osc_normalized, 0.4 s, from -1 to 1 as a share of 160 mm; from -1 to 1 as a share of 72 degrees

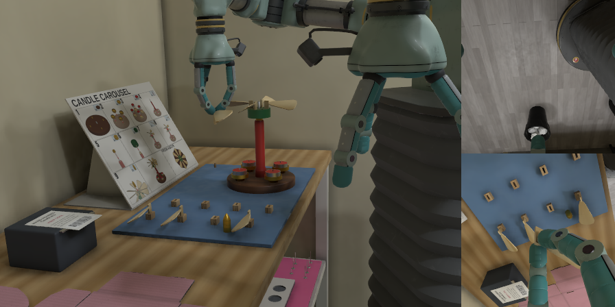R 477 -258 248, 0 0 -100, -17 99 0, 75, tips 0 -119 120, 8 4 147, -7 4 147. L 347 290 255, 0 0 -100, 0 -100 0, 142, tips 0 82 147, 71 -41 147, -71 -41 147. Base. Camera 590 781 389, -13 -96 -23, -99 15 -4

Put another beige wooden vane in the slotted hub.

[-0.146, -0.373, 0.094, 0.001, -0.001, 0.609, 0.15, 0.000, 0.000, 0.000, 0.000, 0.000, 0.000, 0.000, 0.000, 0.000, 0.000, -0.005, 0.001, 0.000, 0.000, 0.000, -1.00, 0.000, 0.000, 0.000, 0.000, 0.000, 0.000, 0.000, 0.000, 0.000, 0.000, 0.000, 0.000]
